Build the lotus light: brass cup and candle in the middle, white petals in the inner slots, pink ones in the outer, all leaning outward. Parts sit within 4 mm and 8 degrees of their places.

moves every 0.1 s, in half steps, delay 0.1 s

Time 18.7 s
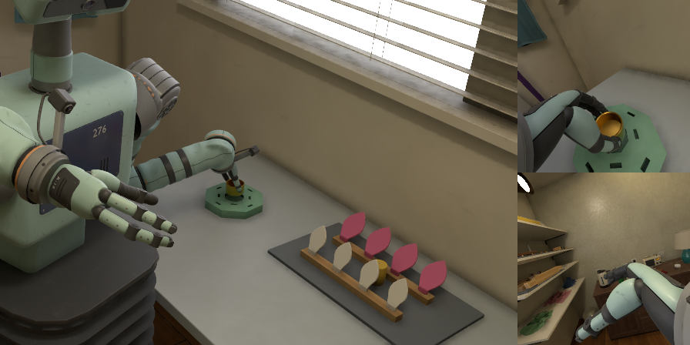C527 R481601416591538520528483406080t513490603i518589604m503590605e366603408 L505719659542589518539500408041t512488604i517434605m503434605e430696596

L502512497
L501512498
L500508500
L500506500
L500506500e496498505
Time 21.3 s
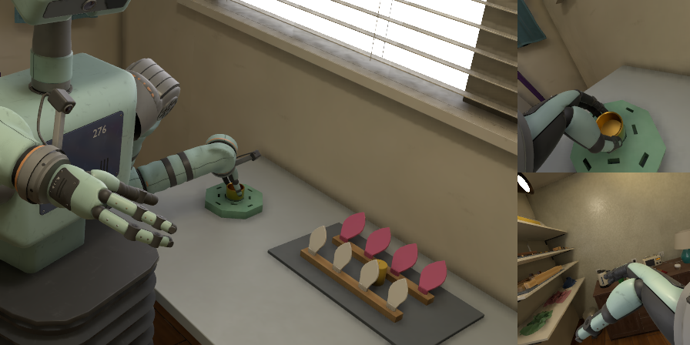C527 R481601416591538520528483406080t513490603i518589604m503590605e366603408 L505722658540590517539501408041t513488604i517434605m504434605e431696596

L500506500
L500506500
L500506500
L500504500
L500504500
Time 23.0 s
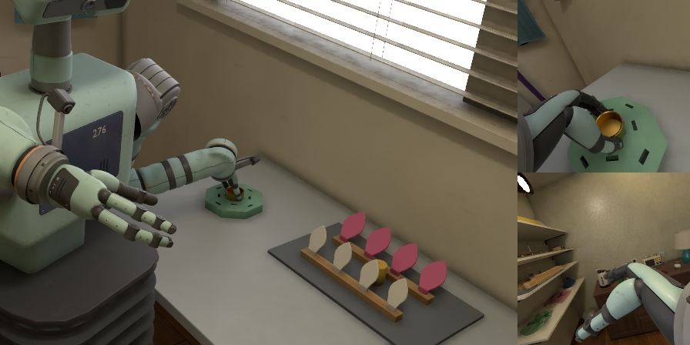C527 R481601416591538520528483406080t513490603i518589604m503590605e366603408 L505725658540590517539501408046t513490604i517431605m504432605e431696595

Lt500504500m500493500
Li500499500m500495500
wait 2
Lm499499500
hold
Lm499500500
L500494500
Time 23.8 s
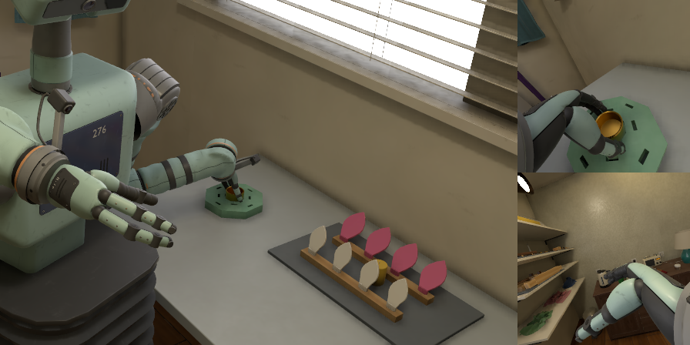C527 R481601416591538520528483406080t513490603i518589604m503590605e366603408 L505725658540590517539501408058t513496604i518426605m503424605e431696595

L497466498m500501500e496496505
L500440490500504500500t500499500i500501500m500503500e500496507
L533444475500514500500t500496500i500502500m500501500e517504510
L569462461500524500500t500490500i500505500m500503500e538510513
L583476455500530497500t500499500i500501500m500501500e540508517
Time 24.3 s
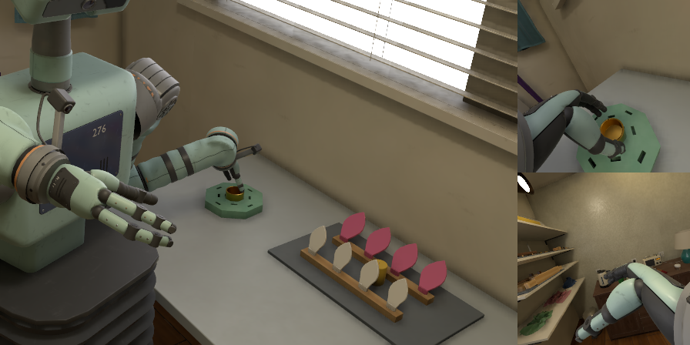C527 R481601416591538520528483406080t513490603i518589604m503590605e366603408 L508716655541590515534501406056t513495604i518427605m503426605e432696597

L587482453500534497500t500502500i500499500e537504520
L584484453500536497500e531496538
L581484451500536497500e525482561
L578484445498536499500e531482555
L576484444498536499500t500501500e541490535
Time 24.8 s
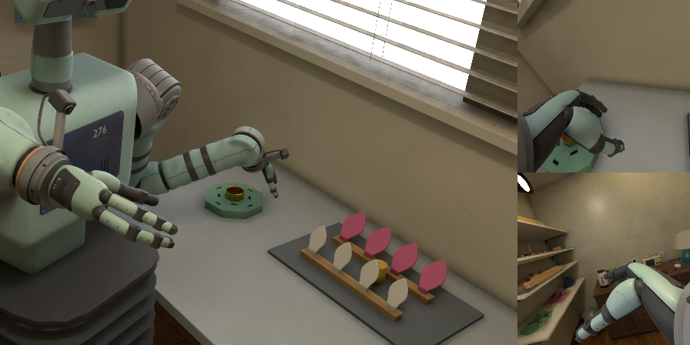C527 R481601416591538520528483406080t513490603i518589604m503590605e366603408 L531711641545589502504501400054t513493604i518428605m503427605e442696606

L576486441498536499500e545496523
L574486437498538499500e549496518
L573484435500538497500e550496517
L569484434500536497500e552494514
L567484433498536499500e555492513
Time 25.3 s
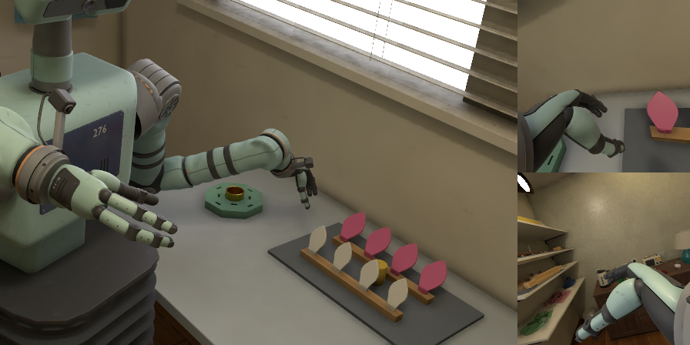C527 R481601416591538520528483406080t513490603i518589604m503590605e366603408 L552707624543589487469500405054t513494604i518428605m503427605e456694613

L565484432497536498500e557490510
L563484428497536498500e557490507
L560484425497536498500e558490503
L557484423498536499500e557488500
L555486422498534499500e560488497
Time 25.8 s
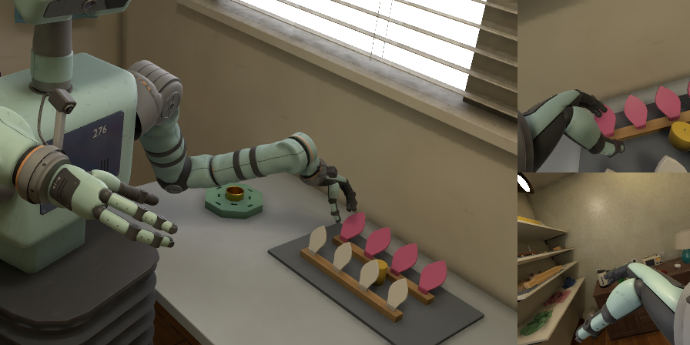C527 R481601416591538520528483406080t513490603i518589604m503590605e366603408 L570704604537589472440500420054t513494604i518428605m503427605e472692615

L555492422497530498500
L550502425498524499500
L534524448498516499500
L517540473
L506530492
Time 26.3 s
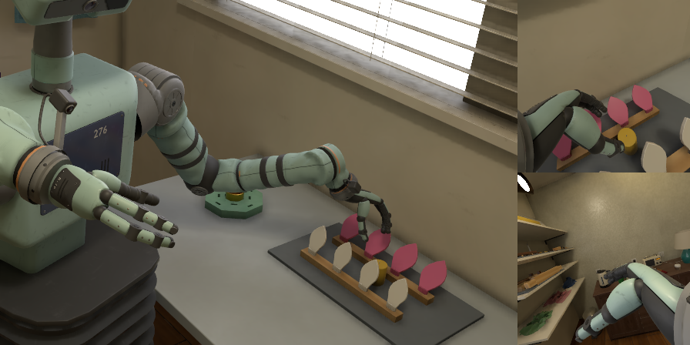C527 R481601416591538520528483406080t513490603i518589604m503590605e366603408 L584705584529588463422500438054t513494604i518428605m503427605e486690611

hold
L497498500
hold
hold
hold
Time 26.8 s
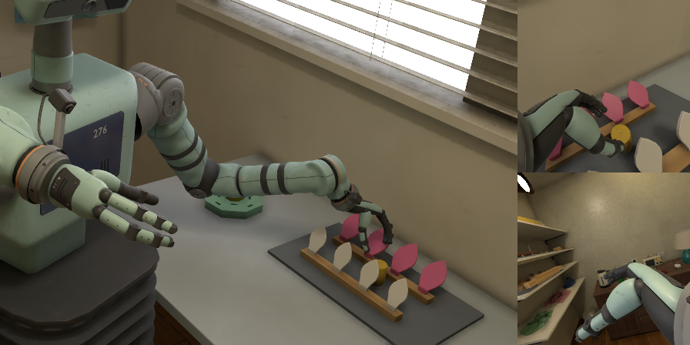C527 R481601416591538520528483406080t513490603i518589604m503590605e366603408 L585709583529588462422500438054t513494604i518428605m503427605e485691610

L502520497
L506540492
L507544490
L506540492
L505532494
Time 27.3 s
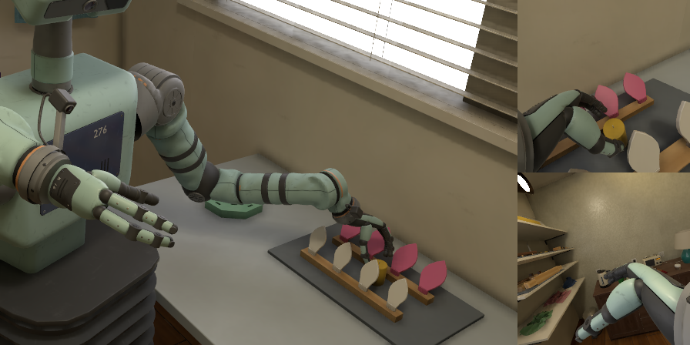C527 R481601416591538520528483406080t513490603i518589604m503590605e366603408 L586718581529588462421500438054t513494604i518428605m503427605e485692607

L504522495
L500512497
hold
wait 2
Lt500494500i500505500m500506500
Lt500489500i500511500m500511500
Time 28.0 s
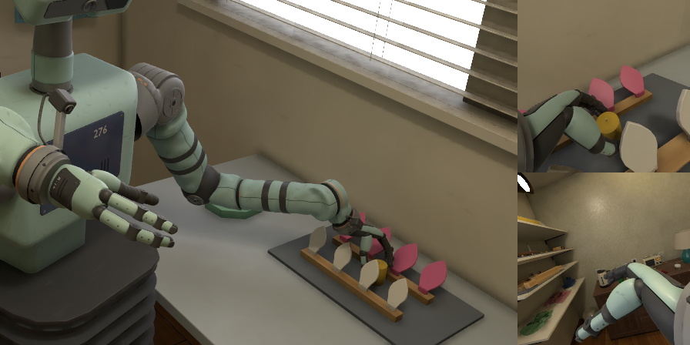C527 R481601416591538520528483406080t513490603i518589604m503590605e366603408 L587722580529588462422500438054t513494604i518428605m503427605e485693606

Lt500488500i500512500m500512500
Lt500489500i500511500m500512500
Lt500499500i500502500m501500500
Lt500494499i500503499m500499500
Lt501488497i500506498m500500499
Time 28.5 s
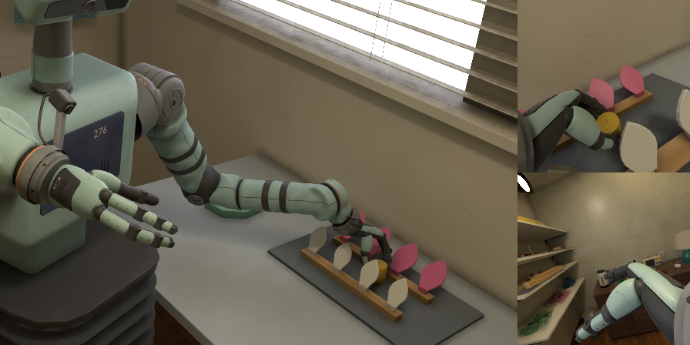C527 R481601416591538520528483406080t513490603i518589604m503590605e366603408 L587722580529588462422500438034t513485605i518439606m503439606e485693606

Lt501487497i500507498m500503499
L500492500t501487497i500511498m500506499
L500482500t501492499i499508499m500505499
L499472502
L499466502
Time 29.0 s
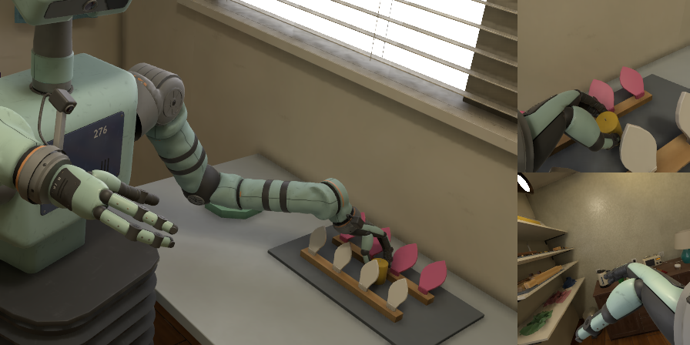C527 R481601416591538520528483406080t513490603i518589604m503590605e366603408 L587721580529588462422500438032t513483604i518439605m503438605e485693606

L497460500m501503500e508490509
L497454500
L499462502t500489498
L499480502t500488498i500508499m500503499
Lt501486497i500509498m500504498
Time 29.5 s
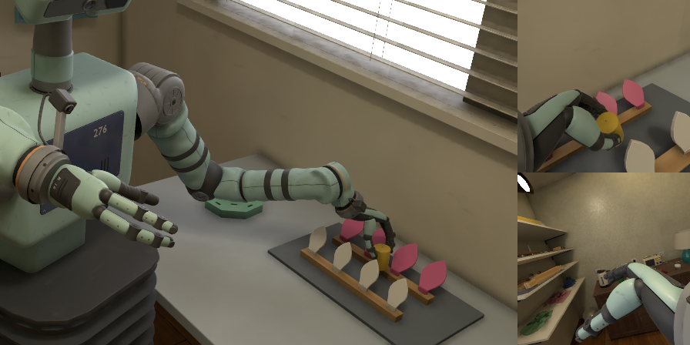C527 R481601416591538520528483406080t513490603i518589604m503590605e366603408 L587711580529588462422500438033t513484604i517439605m504439606e487691607

hold
Lt501486497
L494484508
L486462519500496500500
L472456541500488500500
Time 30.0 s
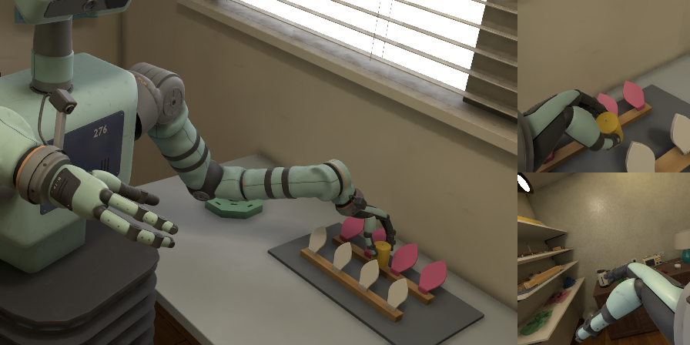C527 R481601416591538520528483406080t513490603i518589604m503590605e366603408 L587710581529588462422500438032t513484604i518439605m503439605e487691608

L456472567500480500500
L445488581502472501500
L441496586502468501500
L440496585502466501500e444506516
L437498582502466501500
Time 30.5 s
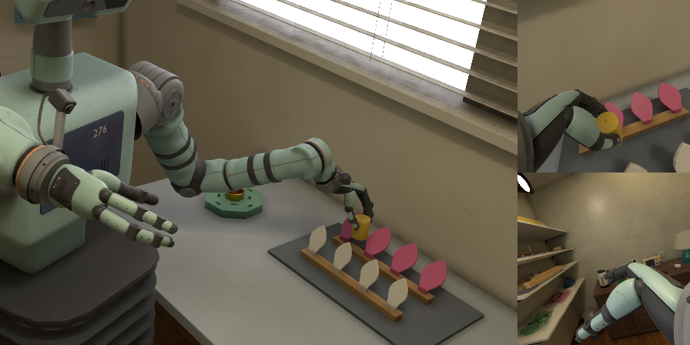C527 R481601416591538520528483406080t513490603i518589604m503590605e366603408 L575704598536588469436500423032t513484604i518439605m503439605e477692612

L435498581502466501500
L432498579502466501500
L429498577500466503500e446506500
L425498574500464503500e447504498
L425498571500464503500e448504494
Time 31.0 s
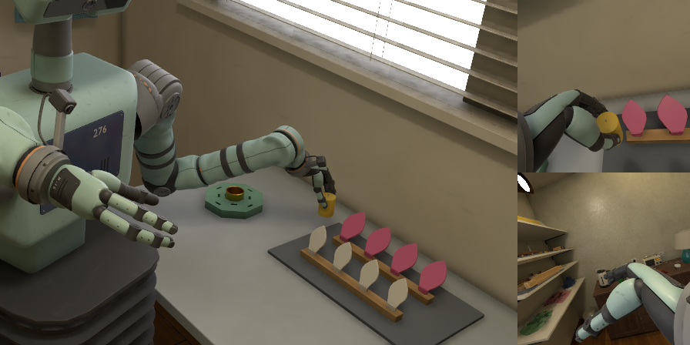C527 R481601416591538520528483406080t513490603i518589604m503590605e366603408 L557703620543589482463500407032t513483604i518439605m503439605e461694613

L422496569502466501500e447502491
L420496565502466501500e447502488
L418498564500466503500e451502486
L418498561500466503500e453500483
L414498559499466502500e446490495
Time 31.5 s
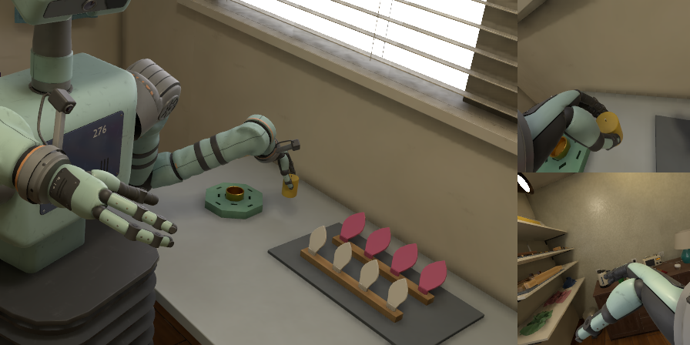C527 R481601416591538520528483406080t513490603i518589604m503590605e366603408 L536703639545589497494499400032t513483604i518439605m503439605e447694611

L412498555499466502500e440478510
L411498553500466503500t502488498i499508498m500503499e434468518
L416504550502470501500t502487497i499509498m500504499e438470509
L424516543502476501500t502488498i499508499e442478494
L446530530499486502500t501490499i500507499m500503500
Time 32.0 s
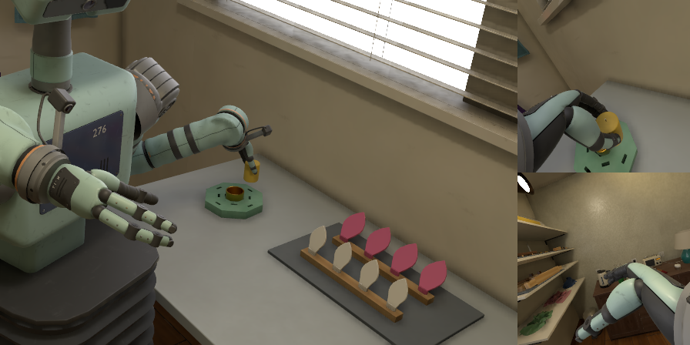C527 R481601416591538520528483406080t513490603i518589604m503590605e366603408 L513703654543590510524499403032t513484604i517439605m503438605e430688612

L478540513499494502500
L496534502
L501516498t500490498
hold
hold
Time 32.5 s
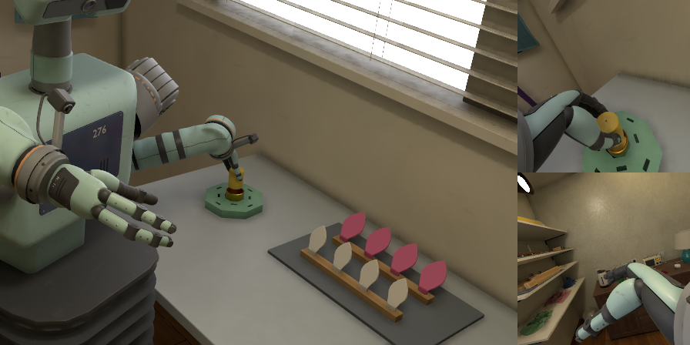C527 R481601416591538520528483406080t513490603i518589604m503590605e366603408 L505711658542590513531499405032t513484605i518439606m503438605e424687609

hold
L500504500
L502512501499500502500
L502510501
L500506500
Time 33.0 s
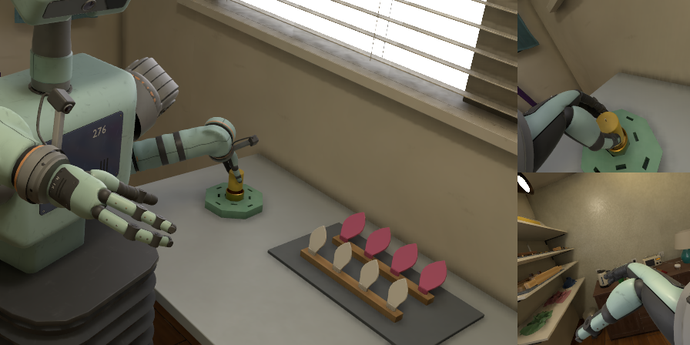C527 R481601416591538520528483406080t513490603i518589604m503590605e366603408 L505713658541590512531499405032t513484605i518439606m503438606e424687609

L500508500
L499508502
L500510500e494490508
L500512500e492486514
L499514502e493488512
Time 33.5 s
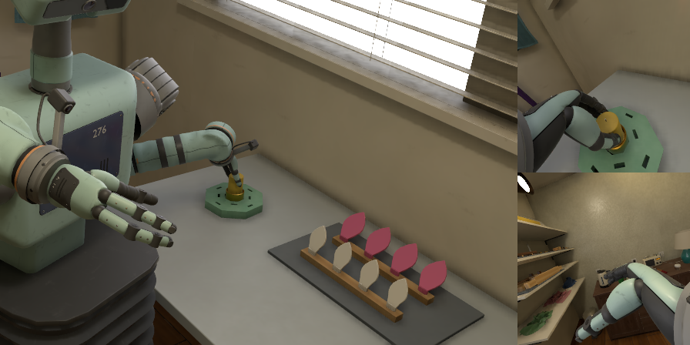C527 R481601416591538520528483406080t513490603i518589604m503590605e366603408 L506716658541590512531499405032t513484605i518439606m503438606e424687610

L500514500e494490511
L500510500e497494508
L500508500
hold
hold
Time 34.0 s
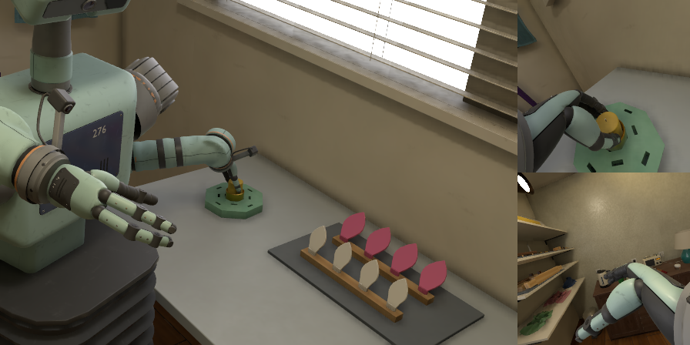C527 R481601416591538520528483406080t513490603i518589604m503590605e366603408 L505720658541590512531499405032t513484605i518439606m503438606e422685612

hold
Lt500495499i500503499m500502499
Lt500499500i500501500m500501500
Lt500501500i500499500m500499500
Lt500501500i500498500m500498500
Lt500502500i500497500m500497500
Lt500503500i500497500m500497500
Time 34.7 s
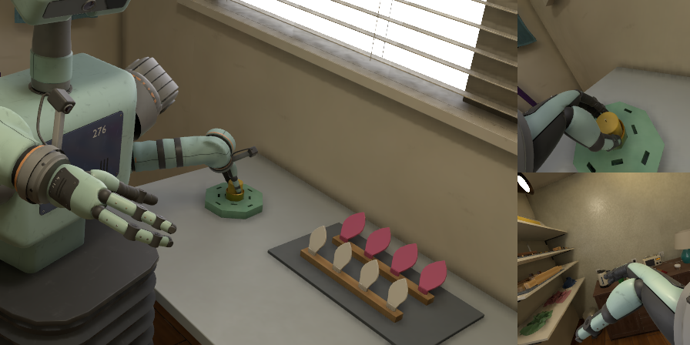C527 R481601416591538520528483406080t513490603i518589604m503590605e366603408 L505720658541590512531499405036t513486605i518437606m503437605e422685612

Lt500506500i500494500m500494500
Lt500504500
hold
hold
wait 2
L496462499499504502500
